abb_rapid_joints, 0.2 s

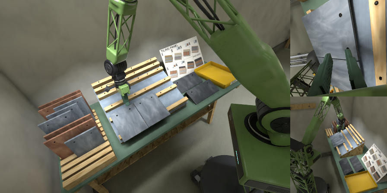R joints 8 38 116 18 32 -71, 739 -51 152, -7 18 -98, 74 -65 -17, 27. Torso joints 721. Camera 379 458 712, 31 -69 -65, -95 -29 -15
MoveAbsJ [7.6,38.0,116.3,17.9,32.4,-71.3], vmax, fine, tool0;
g_MoveTo 27.3;
Set_torso [720.8];

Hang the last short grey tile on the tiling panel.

MoveAbsJ [3.5,36.8,116.2,18.5,28.5,-67.7], vmax, fine, tool0;
